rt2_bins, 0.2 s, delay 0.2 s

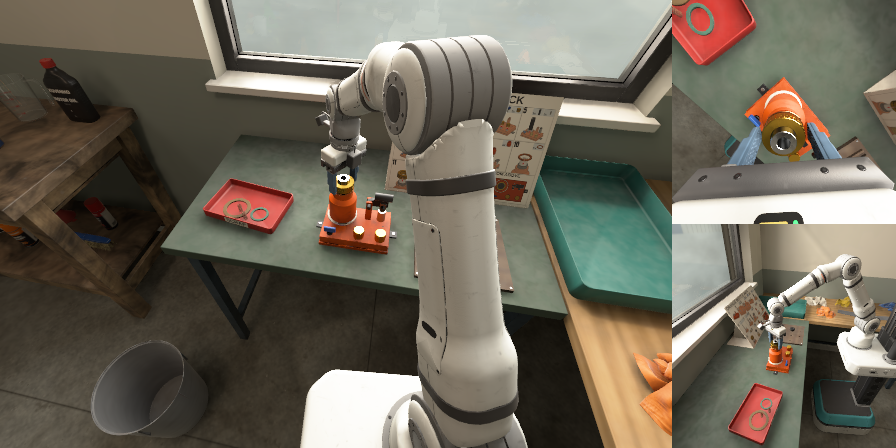R 606 183 157, 1 0 -100, 74 -67 0, 65. Base. Camera 1 156 684, 65 5 -75, 8 -100 0

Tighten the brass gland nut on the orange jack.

0 128 128 128 128 128 195 104 128 128 128
